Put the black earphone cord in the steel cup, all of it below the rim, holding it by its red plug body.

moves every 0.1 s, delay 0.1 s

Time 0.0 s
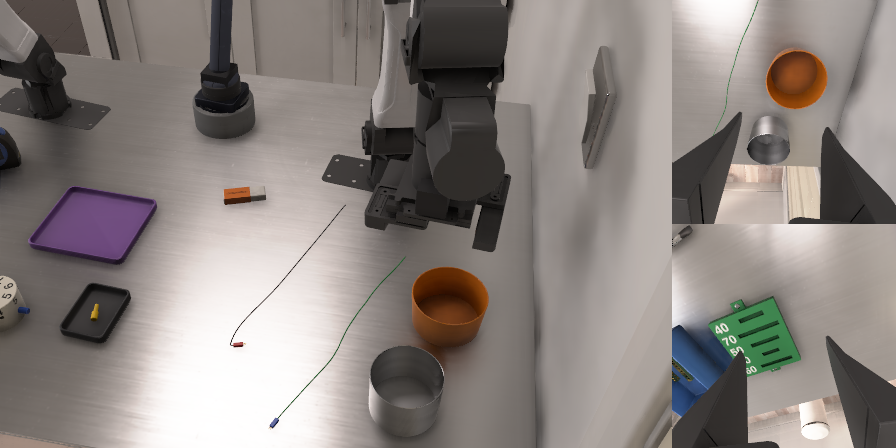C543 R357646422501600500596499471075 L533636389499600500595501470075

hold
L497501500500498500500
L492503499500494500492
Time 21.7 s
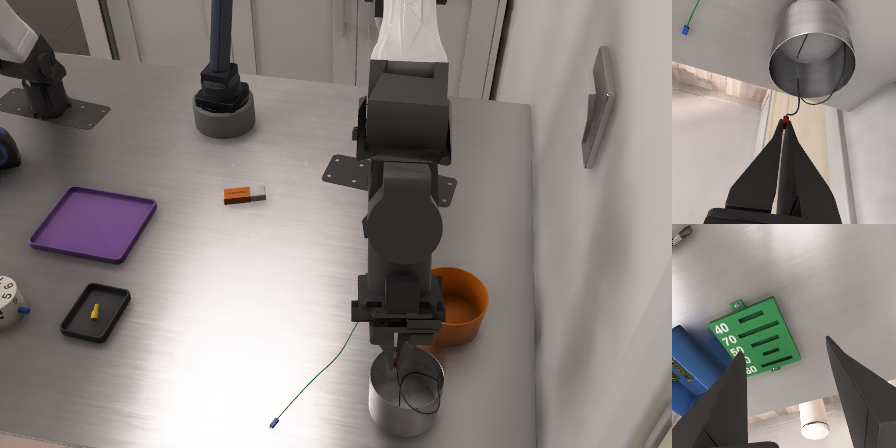C543 R357646422501600500596499471075 L521651353499590457600500498003

L502505504503500500500
hold
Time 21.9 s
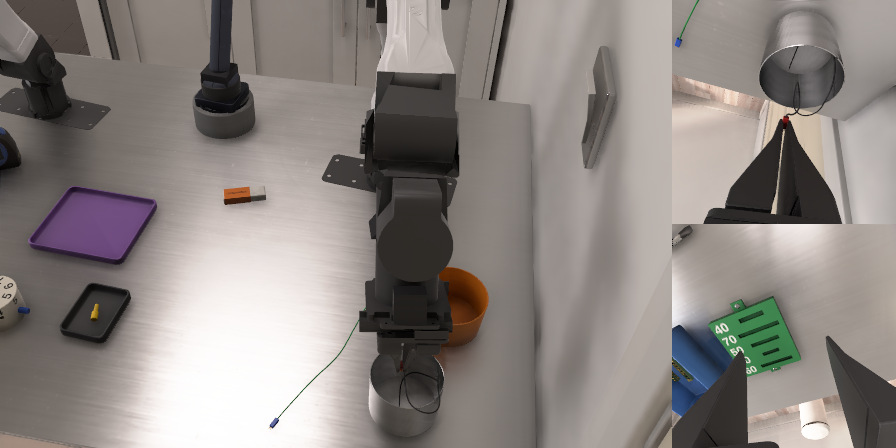C543 R357646422501600500596499471075 L522652354499592460600500498003

hold
hold
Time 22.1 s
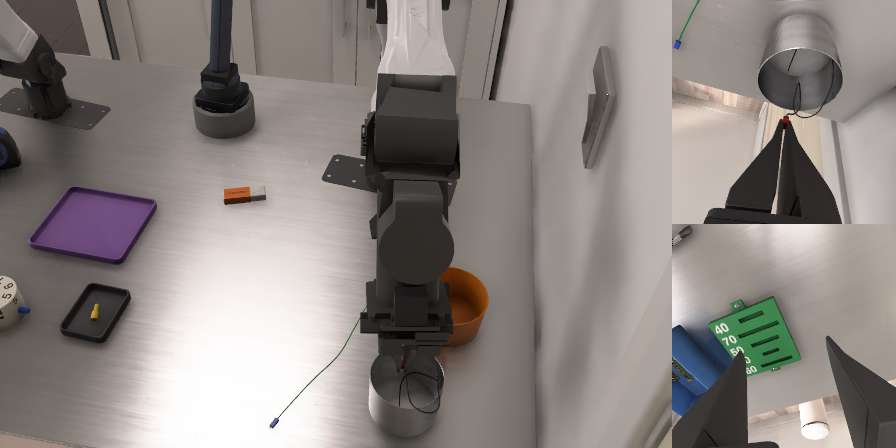C543 R357646422501600500596499471075 L522652354499592460600500498003

hold
hold
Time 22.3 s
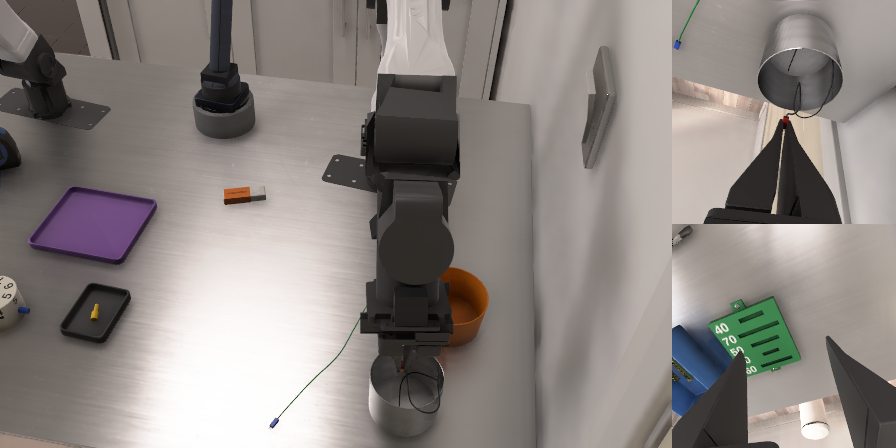C543 R357646422501600500596499471075 L522652354499592460600500498003

hold
hold
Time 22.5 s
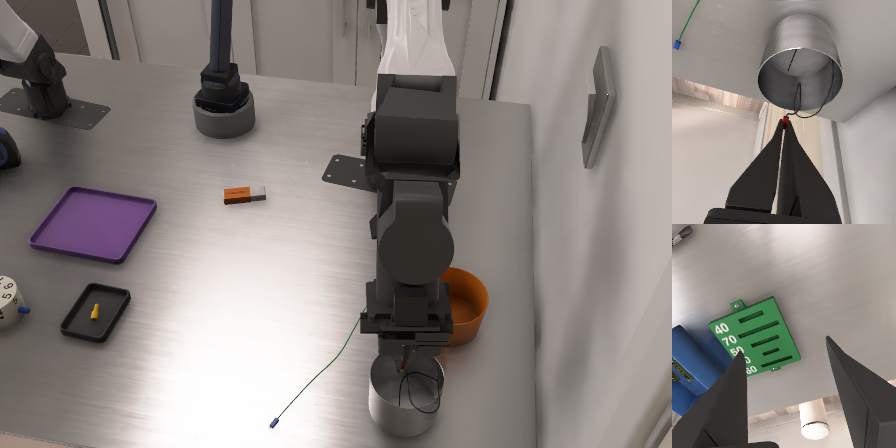C543 R357646422501600500596499471075 L522652354499592460600500498003

hold
hold
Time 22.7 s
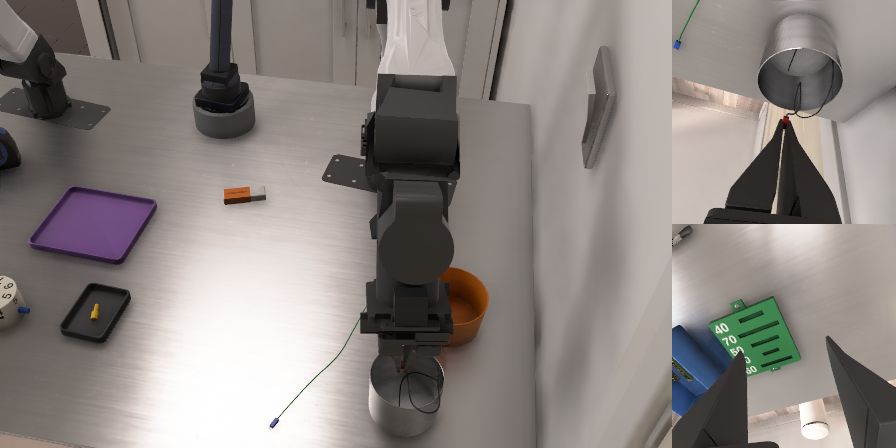C543 R357646422501600500596499471075 L522652354499592460600500498003

L499500503
L498499506
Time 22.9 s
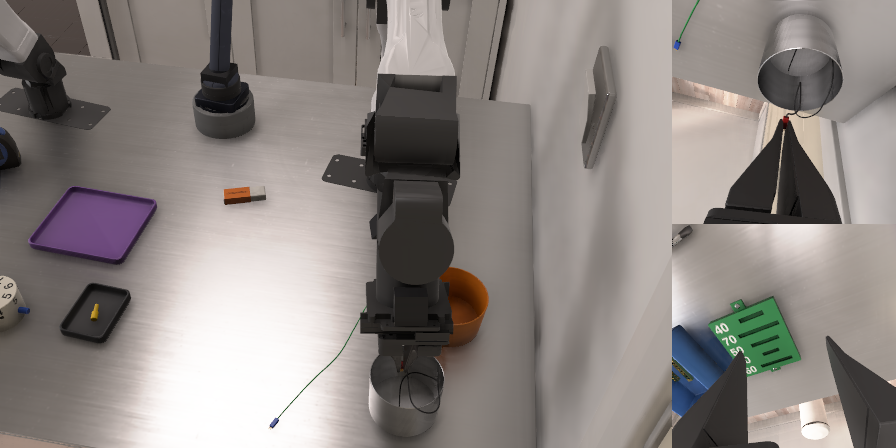C543 R357646422501600500596499471075 L521652354499592460600500498003

L496497510
L494495514
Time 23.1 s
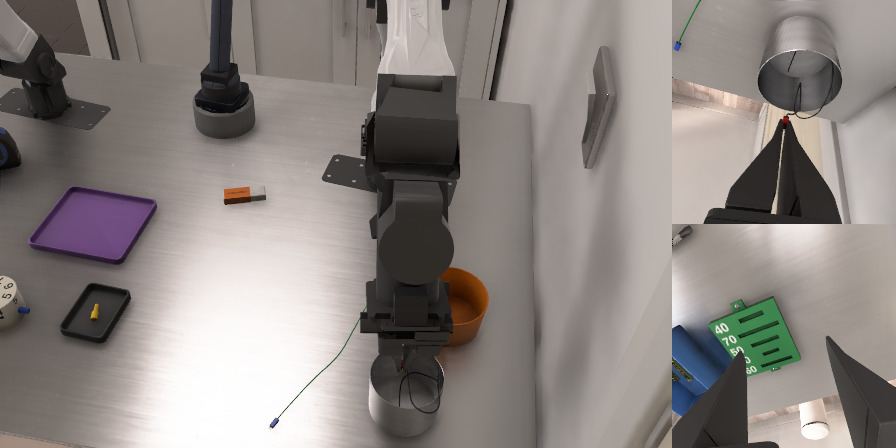C543 R357646422501600500596499471075 L521652355499592460600500498003

L492494516
L493494516
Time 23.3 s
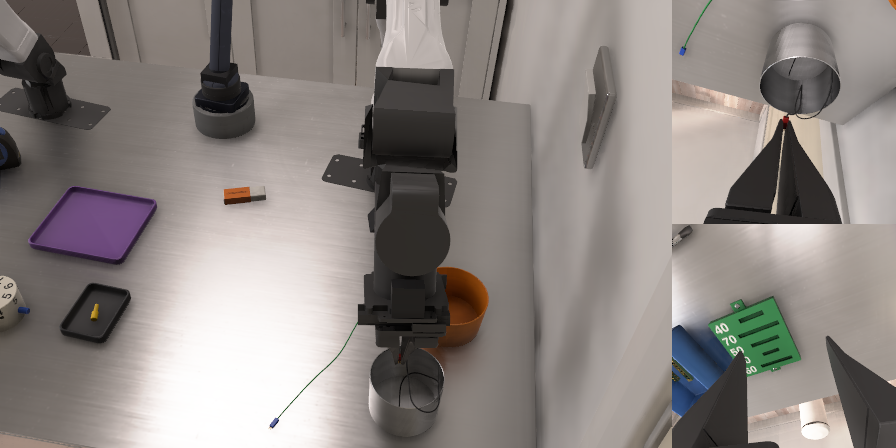C543 R357646422501600500596499471075 L520651357499592460600500497003

L494495513
L496497510
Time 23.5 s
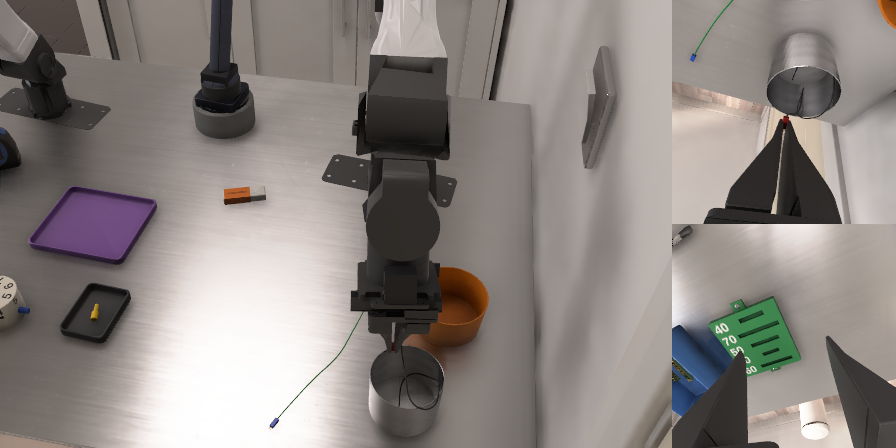C543 R357646422501600500596499471075 L519650359498592460600500497003

hold
hold
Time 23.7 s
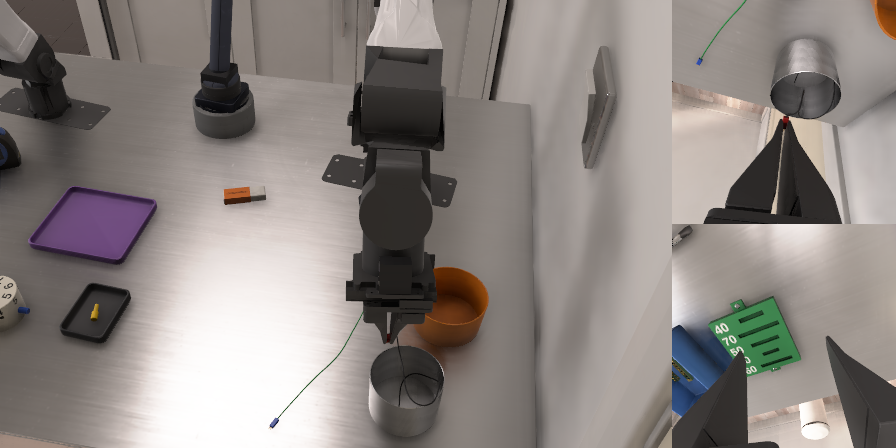C543 R357646422501600500596499471075 L518649361498592460600501497003

hold
L498500504
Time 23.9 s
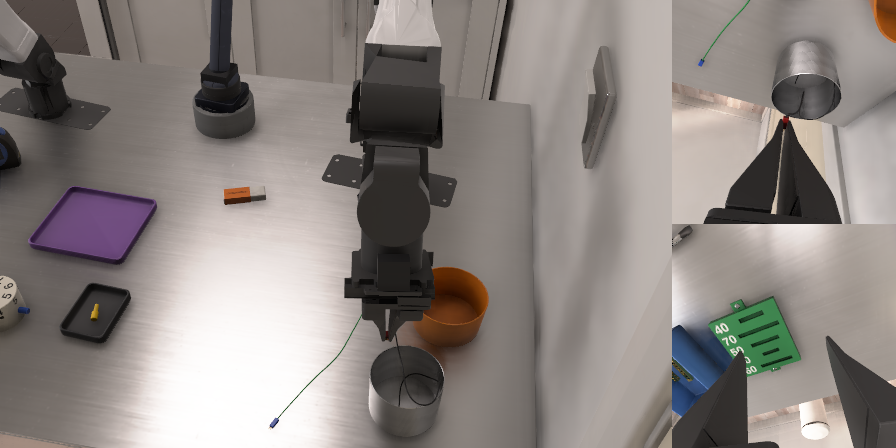C543 R357646422501600500596499471075 L518649361498592460600501497003

L496500507
L493500511
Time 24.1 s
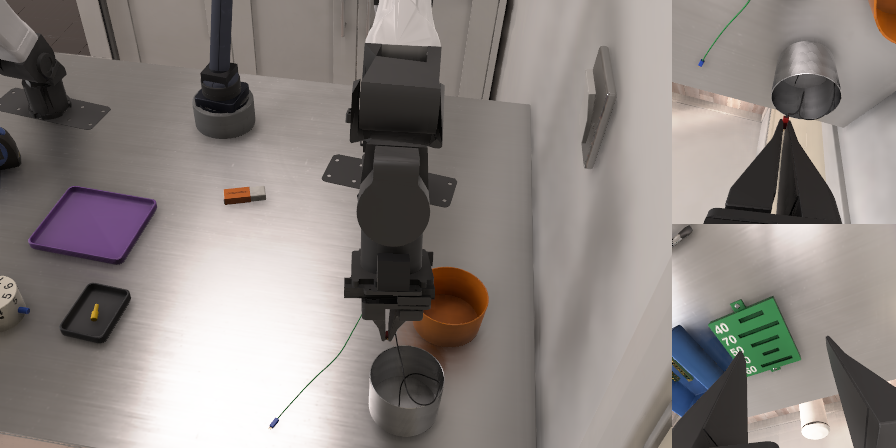C543 R357646422501600500596499471075 L517649362498592460600501497003

L491500513
L492500513
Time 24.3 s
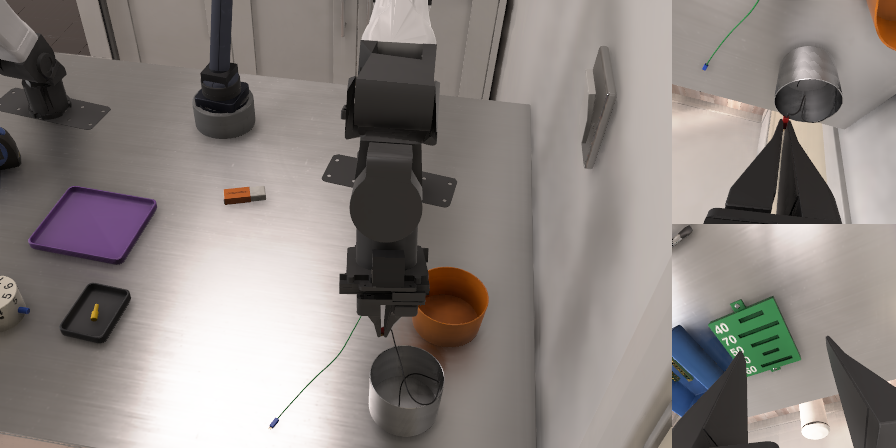C543 R357646422501600500596499471075 L516650363498592461600500497003

L494500510
L496499506
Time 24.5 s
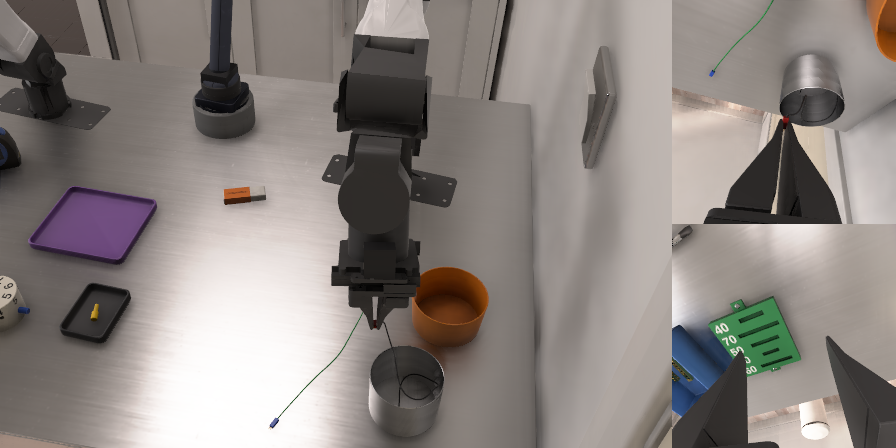C543 R357646422501600500596499471075 L514650366498592461600501497003

hold
hold
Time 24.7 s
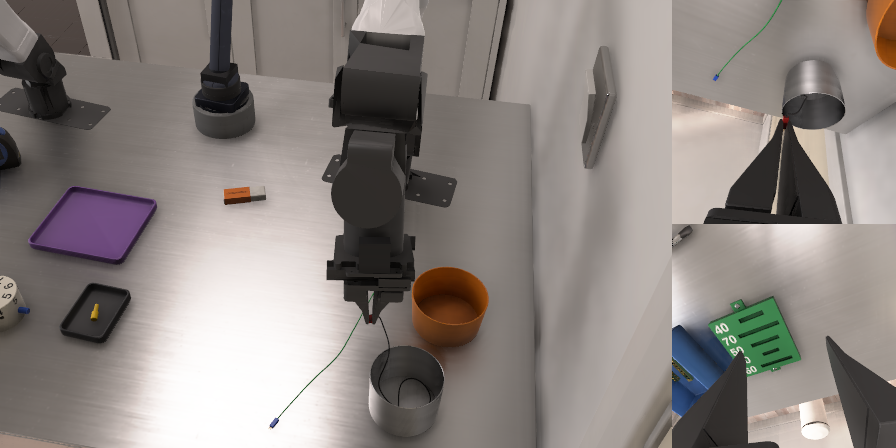C543 R357646422501600500596499471075 L513649367498592461600501497003

L501500500
hold
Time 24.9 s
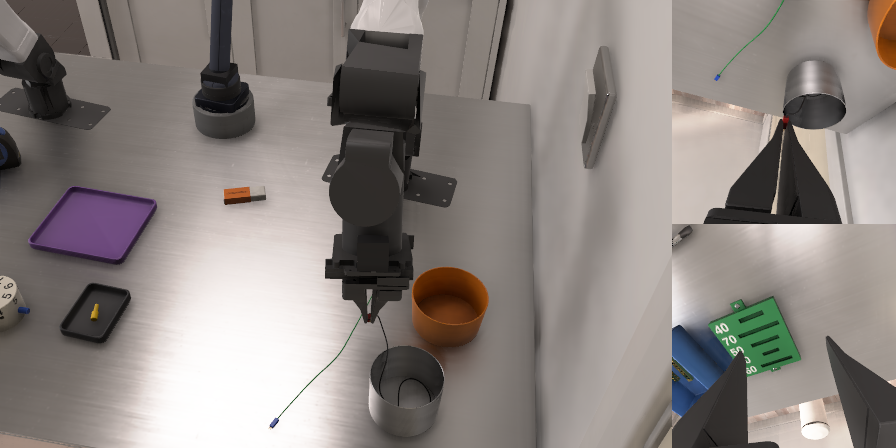C543 R357646422501600500596499471075 L513649367498592461600501497003

hold
L503500498
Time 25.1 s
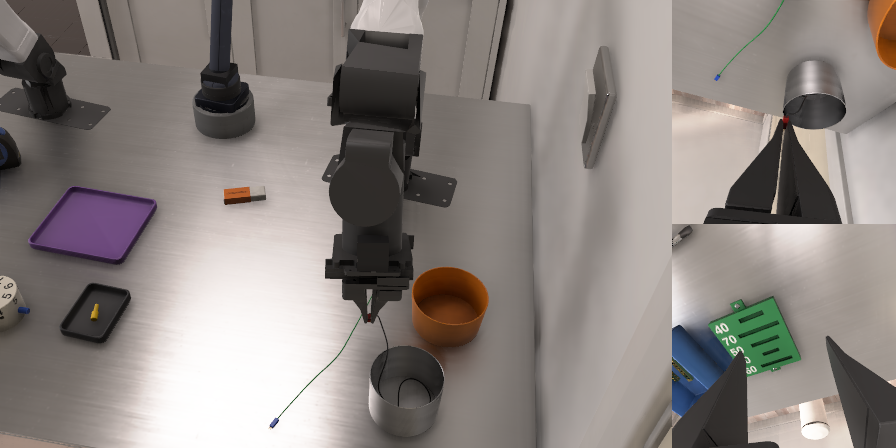C543 R357646422501600500596499471075 L513649367498592461600501497003

L505501494
L510502488
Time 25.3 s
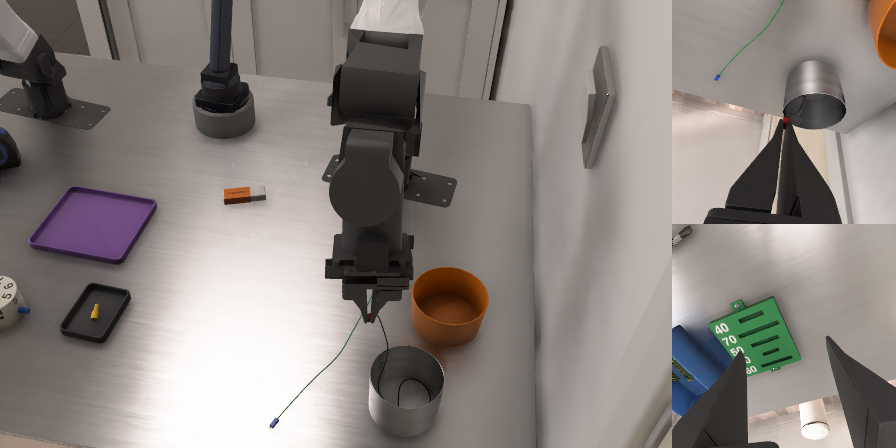C543 R357646422501600500596499471075 L514650367498592461600501497003

L515503484
L518504481
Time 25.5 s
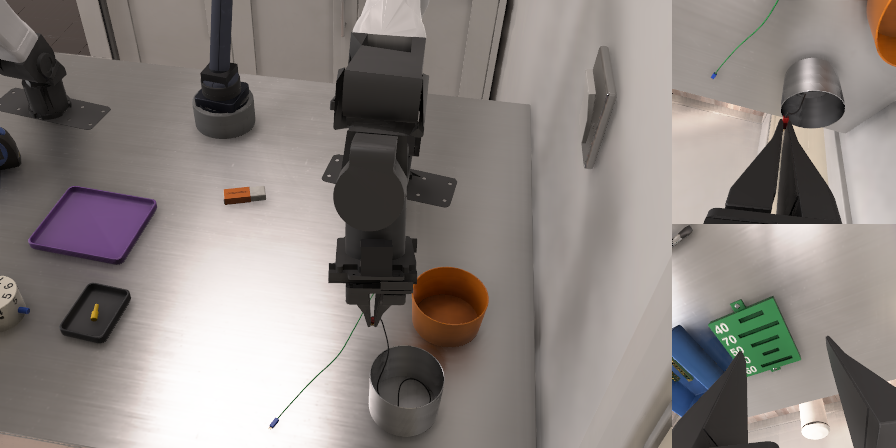C543 R357646422501600500596499471075 L516650365499592461600500498003

L518505480
L515507481
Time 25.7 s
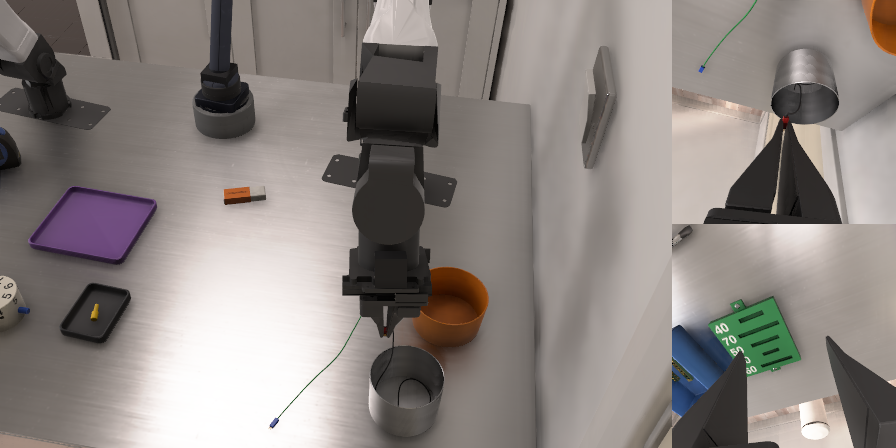C543 R357646422501600500596499471075 L519651362499592461600500498003

L512510483
L507513485
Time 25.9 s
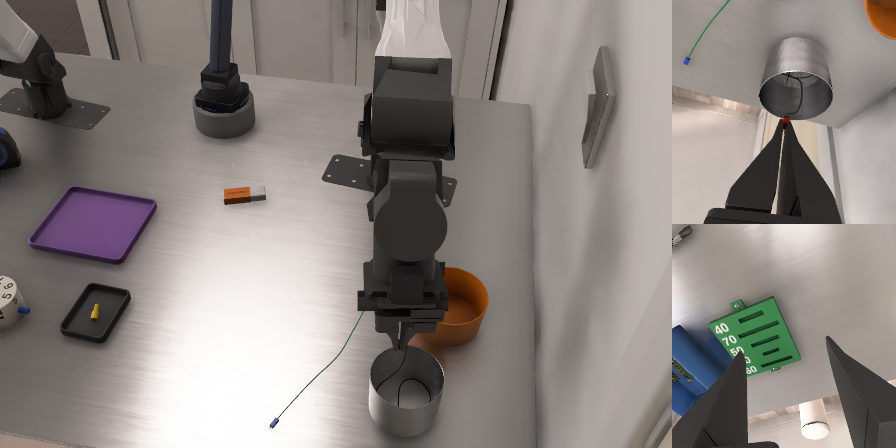C543 R357646422501600500596499471075 L522652359499592461600500498003

L504514488
L502512491
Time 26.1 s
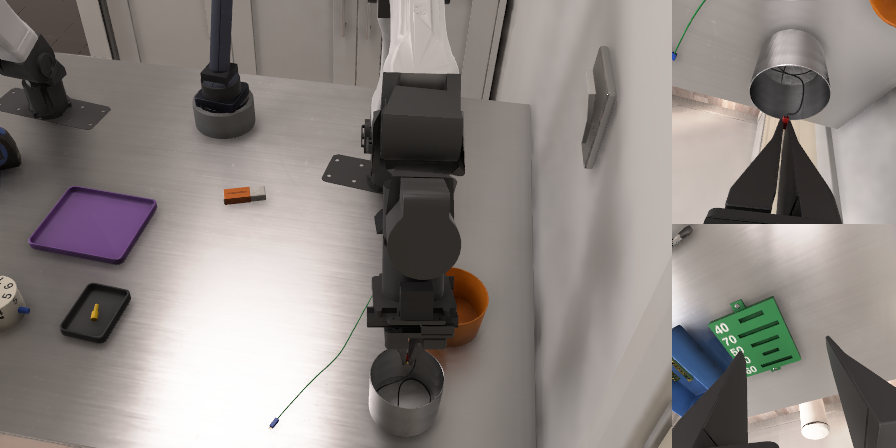C543 R357646422501600500596499471075 L523655356499592461600500498003

L501509493
hold
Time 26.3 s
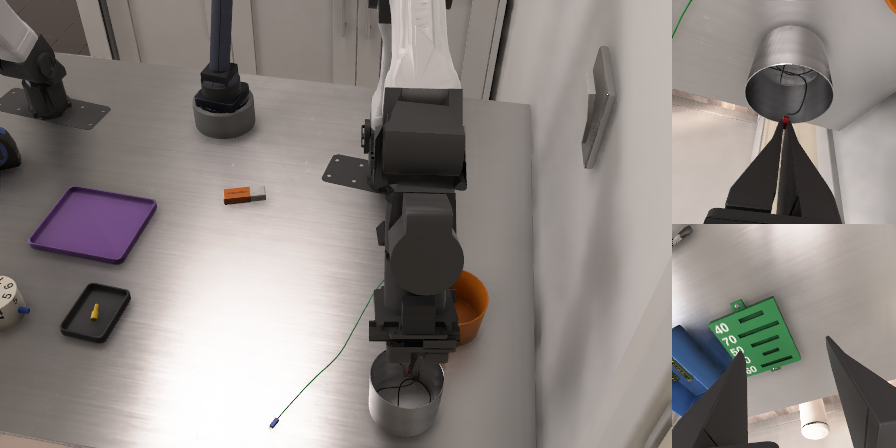C543 R357646422501600500596499471075 L524656354499592461600500498003

hold
hold
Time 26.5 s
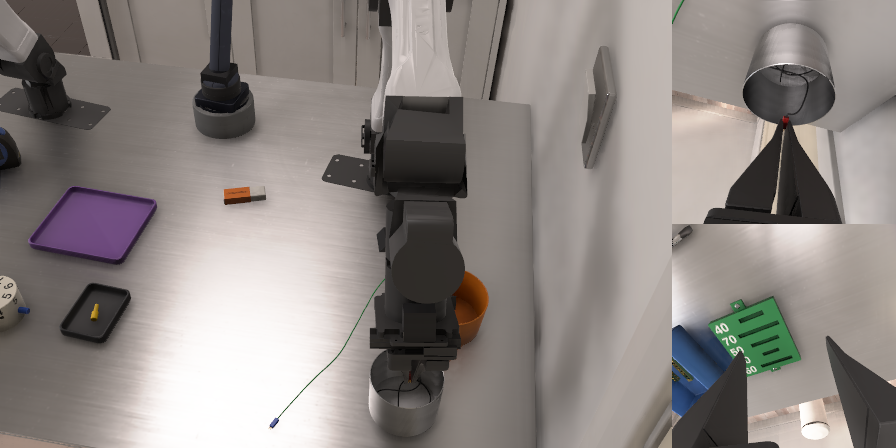C543 R357646422501600500596499471075 L524657354499592461600500498003

hold
hold
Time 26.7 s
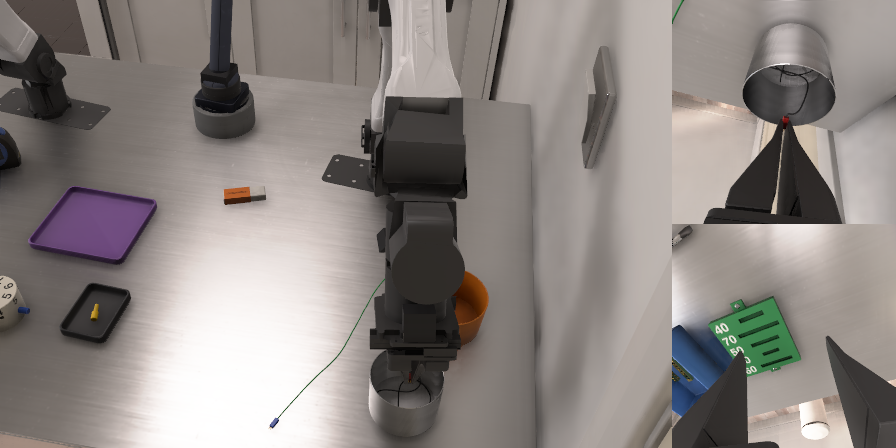C543 R357646422501600500596499471075 L524657354499592461600500498003

L500506499
L500511499
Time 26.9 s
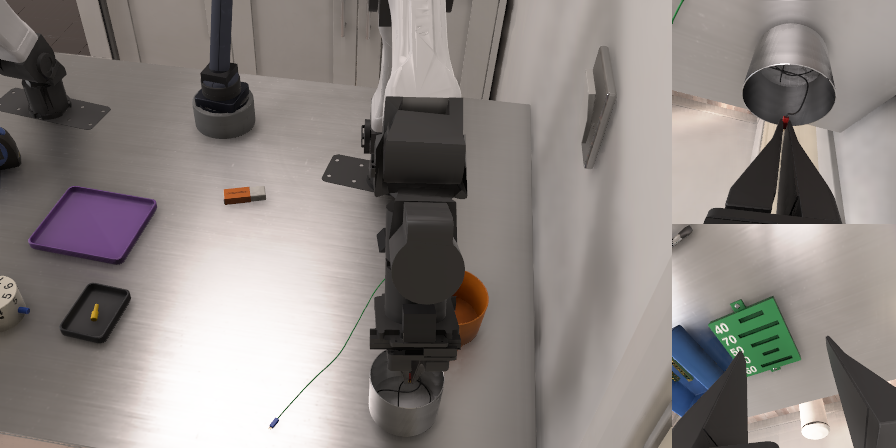C543 R357646422501600500596499471075 L524657354499592461600500498003

L500516500501501500500
L500519501502500501500
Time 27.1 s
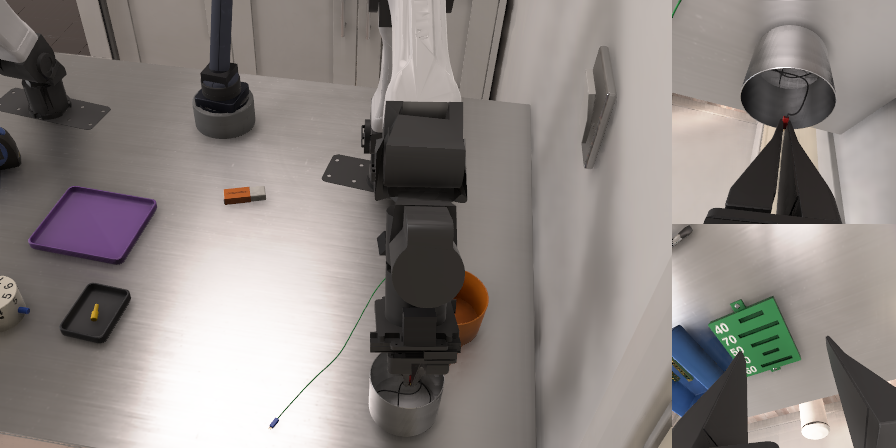C543 R357646422501600500596499471075 L524660354499592461600500498003

L500521502503500501500
L499520502503500501500
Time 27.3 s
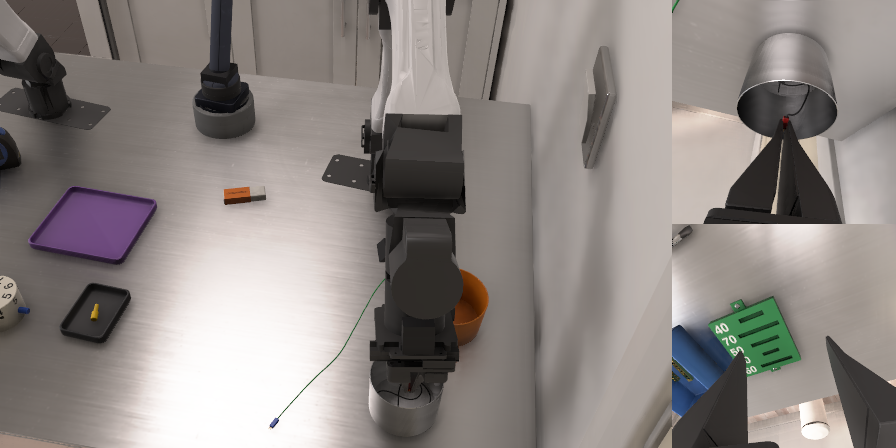C543 R357646422501600500596499471075 L524663354499593463600500498003

L499520502503500501500
L499520502502499501500
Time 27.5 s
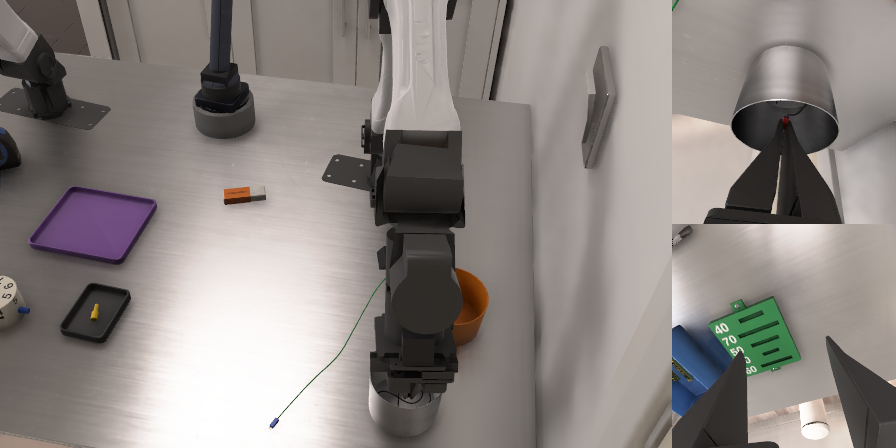C543 R357646422501600500596499471075 L524666354499593464600500498003

L499517502502499501500
L499513501
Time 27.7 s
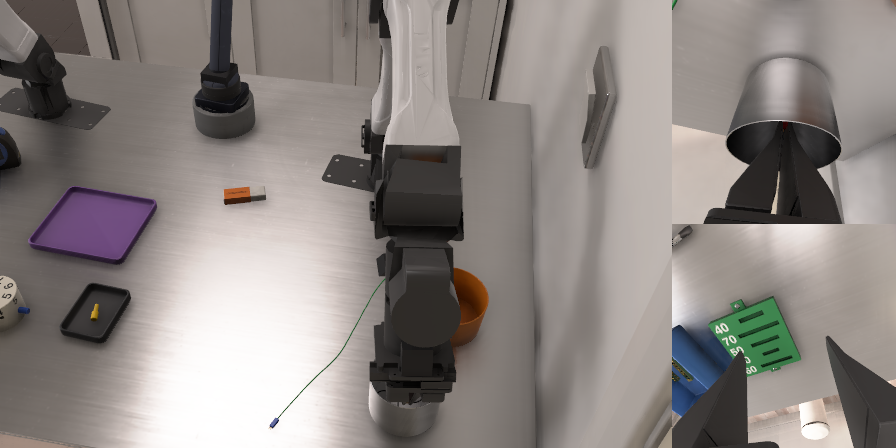C543 R357646422501600500596499471075 L524671355499594466600501499003

L499508500
hold
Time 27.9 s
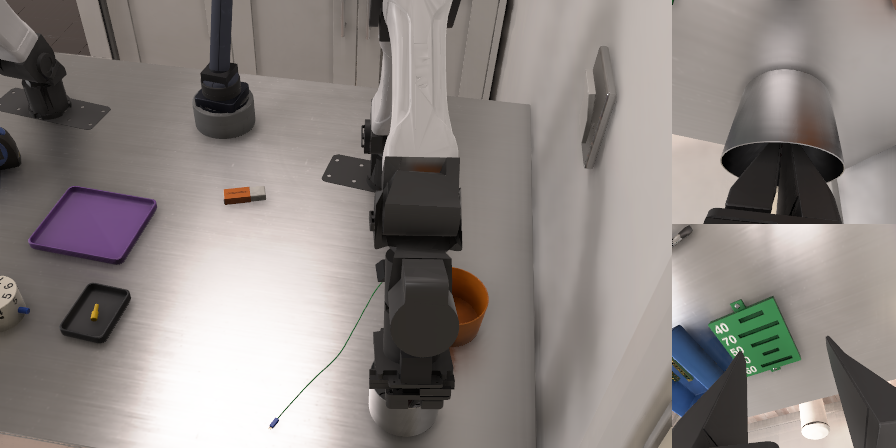C543 R357646422501600500596499471075 L524673355499594467600501499003

hold
hold
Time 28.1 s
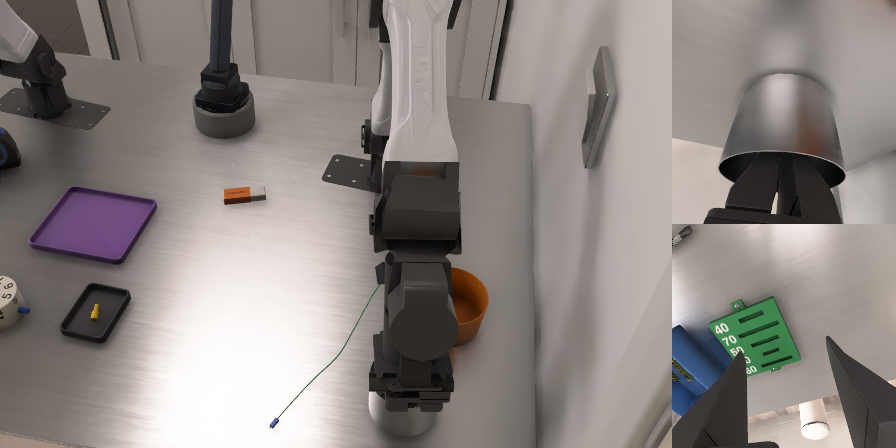C543 R357646422501600500596499471075 L524673355499594467600501499003

L499501499500499501510
L499501499500499501507
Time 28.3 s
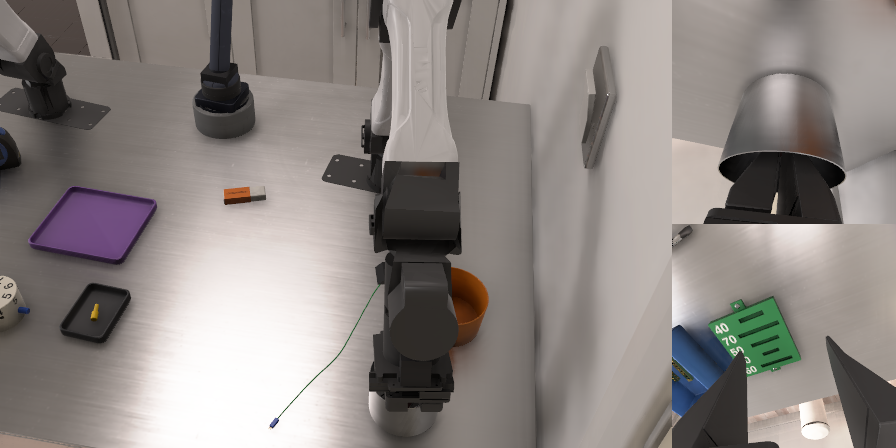C543 R357646422501600500596499471075 L524673355499594467600501499003

hold
L499501499500500501500
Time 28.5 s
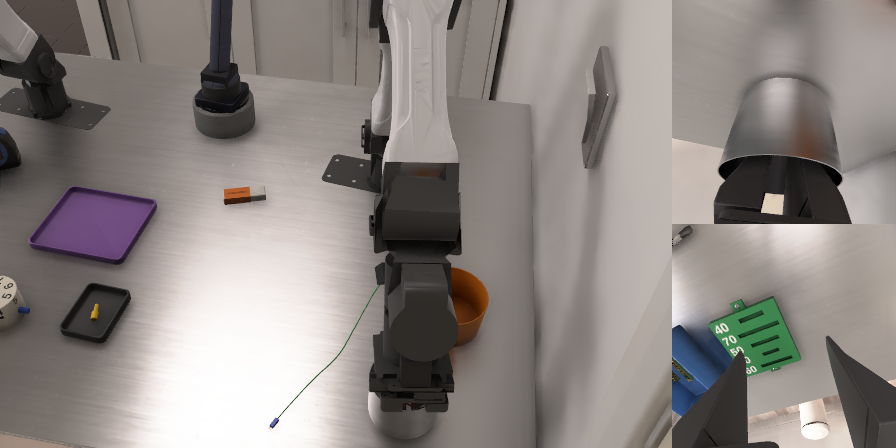C543 R357646422501600500596499471075 L524673355499594467600501499010

L499498499
L499493500
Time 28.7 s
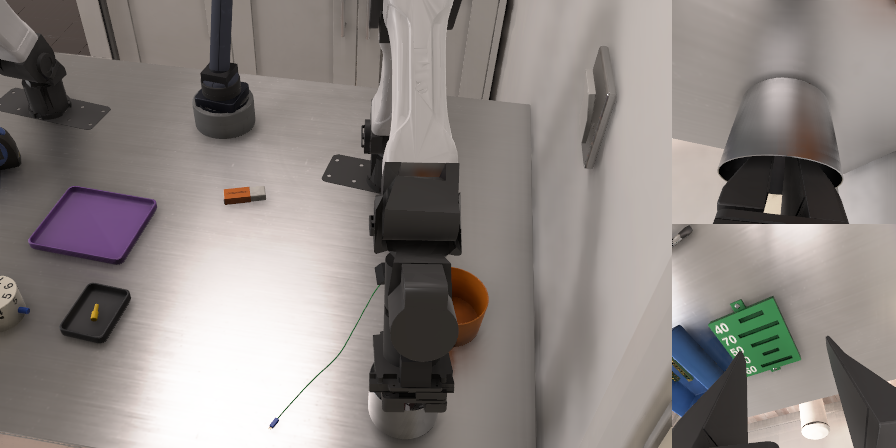C543 R357646422501600500596499471075 L524673355498594467600501499010

L500486500
L500478500
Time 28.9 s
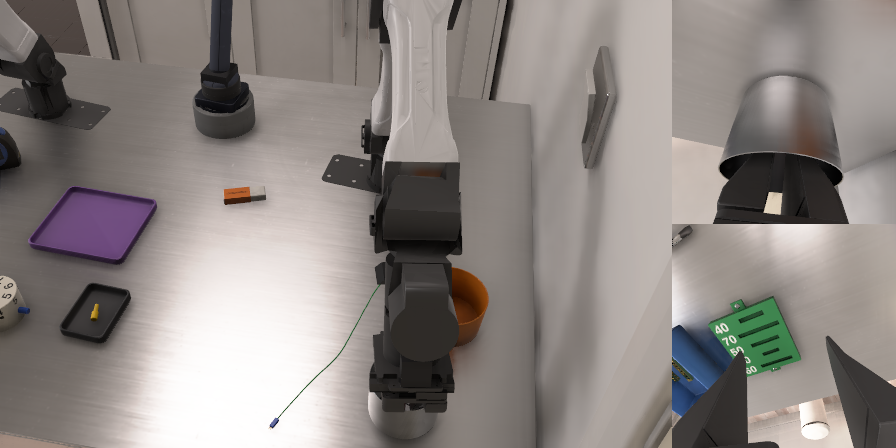C543 R357646422501600500596499471075 L524672355498594467600501499010

L499470500500500500505
L499465501
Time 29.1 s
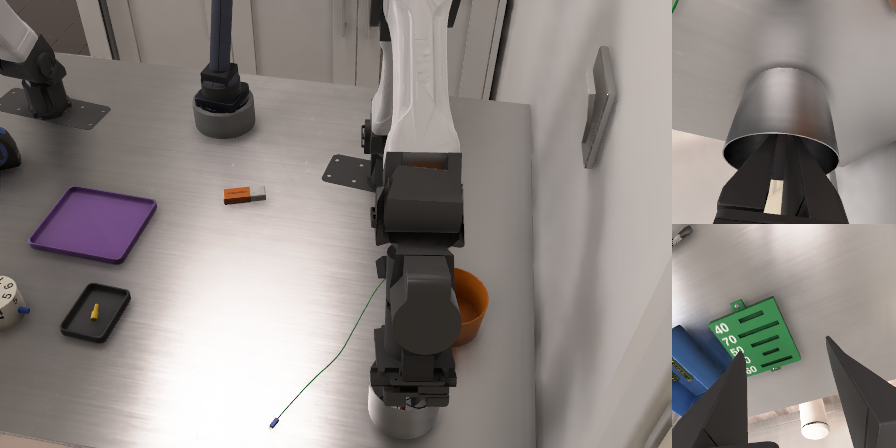C543 R357646422501600500596499471075 L524669355498594467600501499010

L501460505499500500518
L500456509
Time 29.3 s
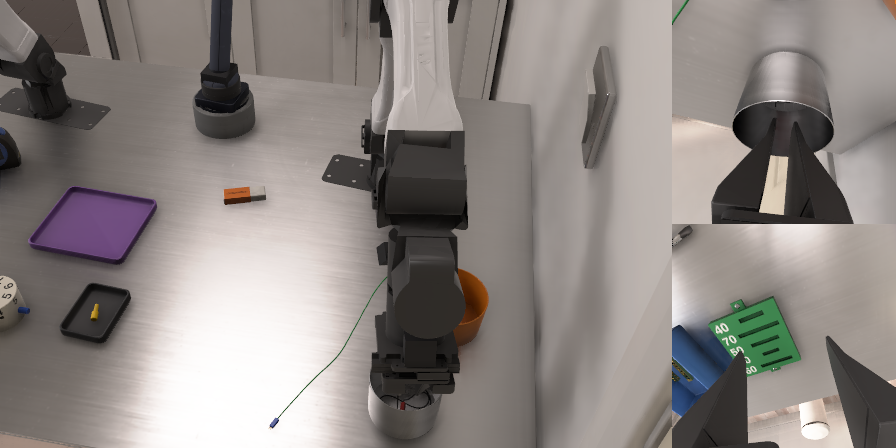C543 R357646422501600500596499471075 L524663355499594467600501499015

L500453513499500500519
L502453514499500499500
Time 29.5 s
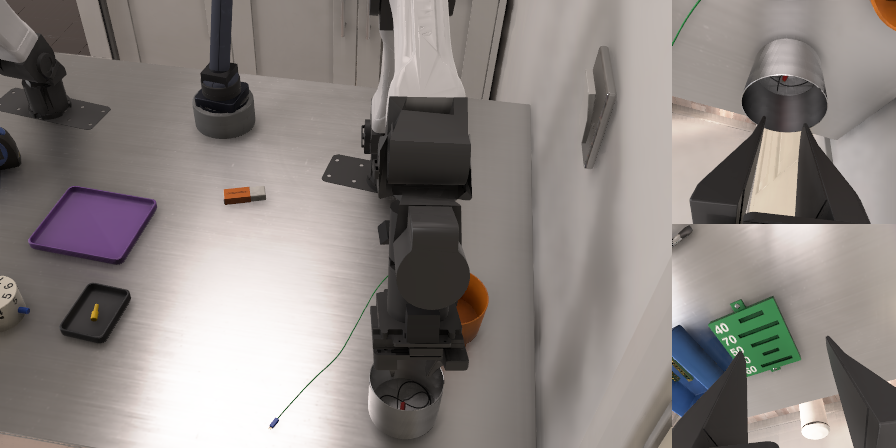C543 R357646422501600500596499471075 L524653357499594466600501499044

L502458513499500499507
L501468510499500499500
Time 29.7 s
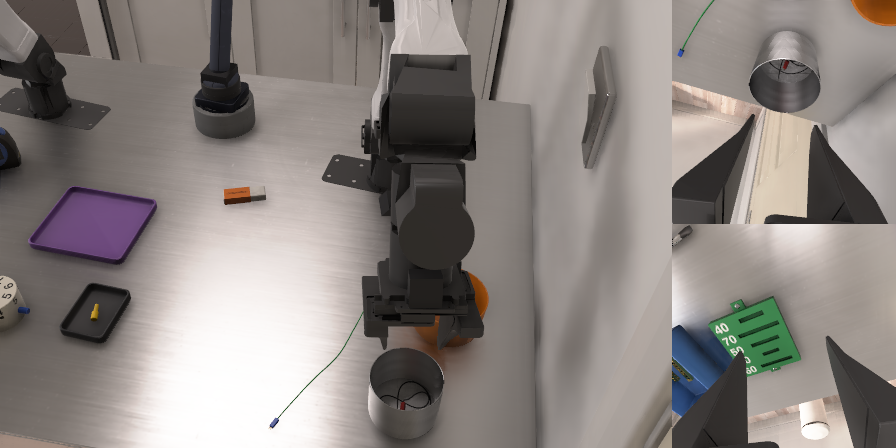C543 R357646422501600500596499471075 L524646359499594465600501499053

L501480507
L501490504
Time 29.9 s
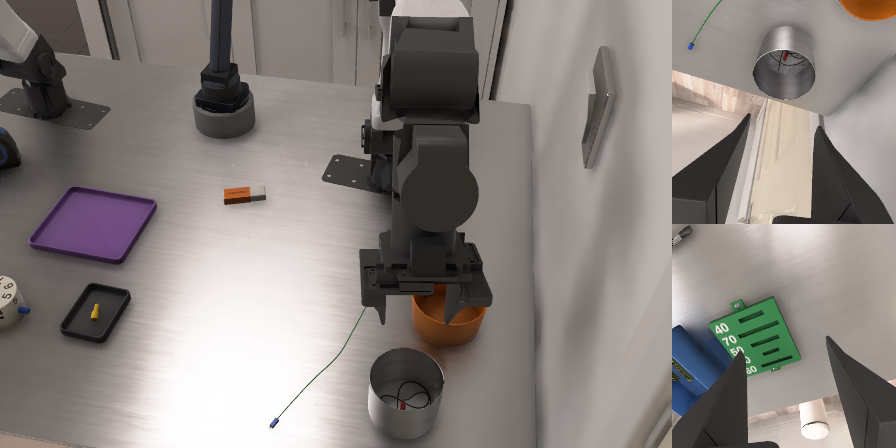C543 R357646422501600500596499471075 L524639361499593464600501499060

hold
hold
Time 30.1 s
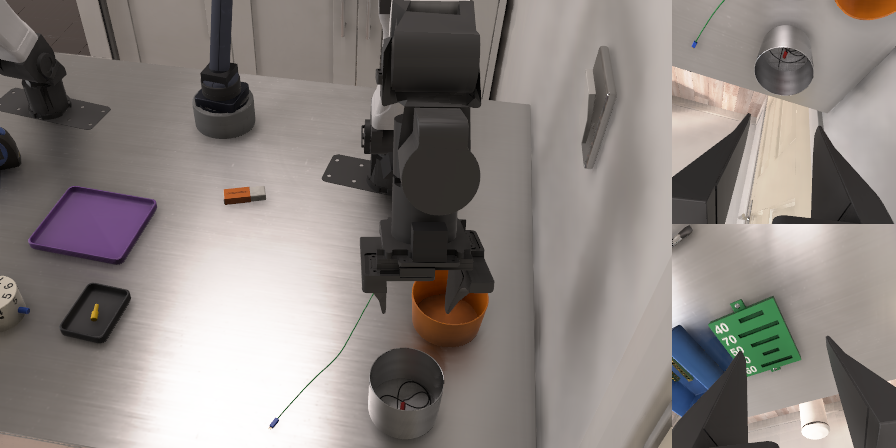C543 R357646422501600500596499471075 L524638361499593464600501499060

hold
hold
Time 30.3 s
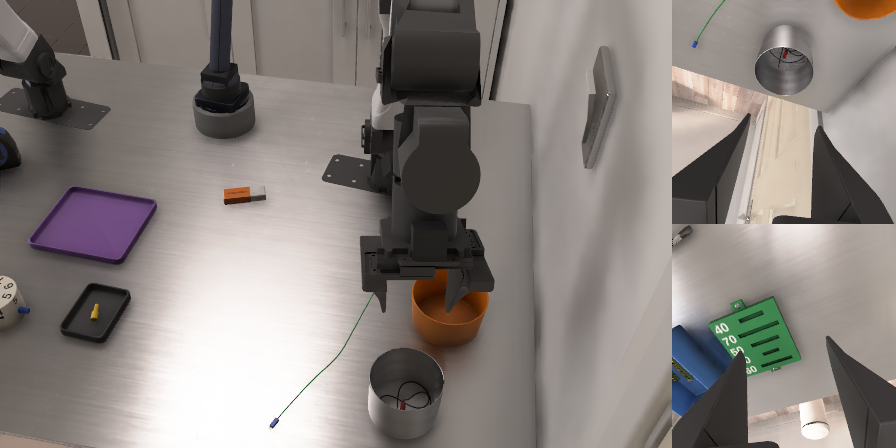C543 R357646422501600500596499471075 L524638361499593464600501499060

hold
hold
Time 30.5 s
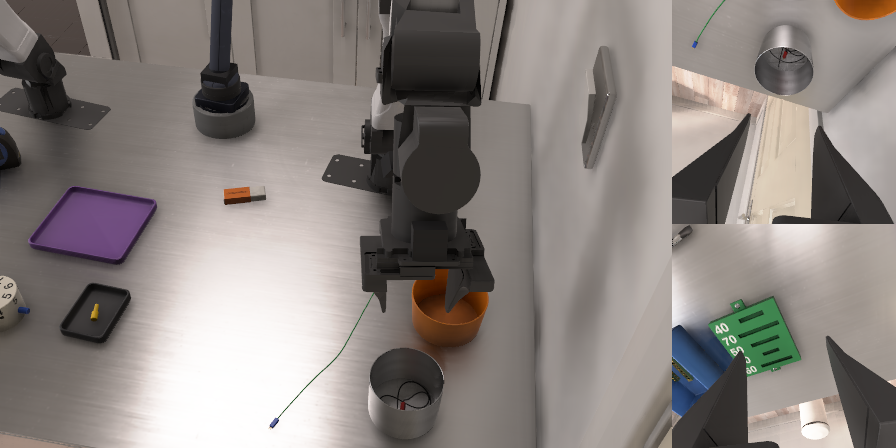C543 R357646422501600500596499471075 L524638361499593464600501499060

hold
hold
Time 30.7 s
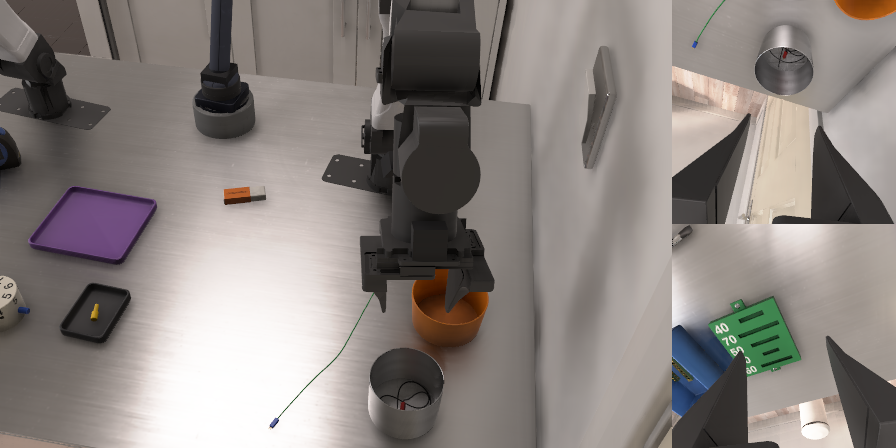C543 R357646422501600500596499471075 L524638361499593464600501499060

hold
hold
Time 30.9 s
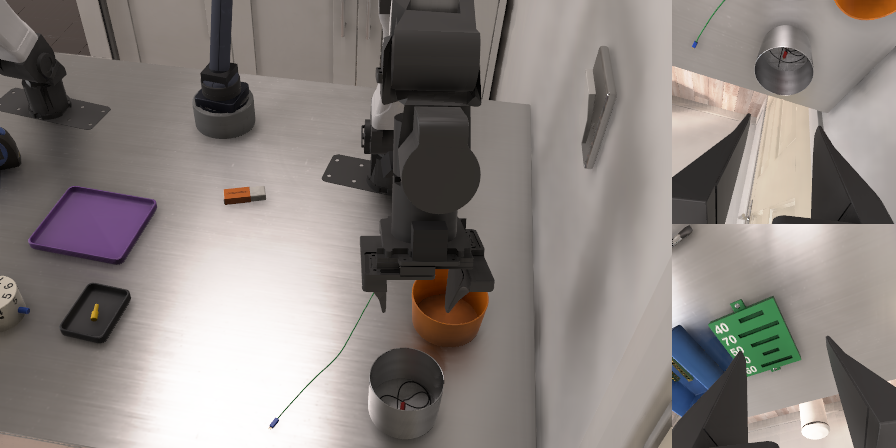C543 R357646422501600500596499471075 L524638361499593464600501499060

done
